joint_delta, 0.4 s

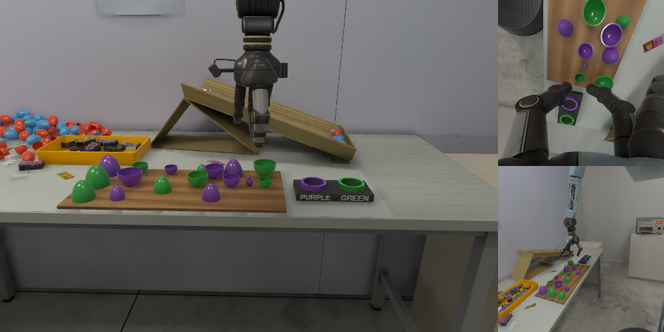R joints 30 79 8 90 -38 17 -6, 629 -258 138, -4 -1 -100, 97 24 -5, 25, tips 0 -28 176, 30 123 159, 0 20 178, -30 123 159. Torso joints 909. Camera -148 -324 355, 93 10 -35, 11 -99 1

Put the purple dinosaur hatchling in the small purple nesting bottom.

R480509500487511505546492t500504500i500502498m500496499r500502498
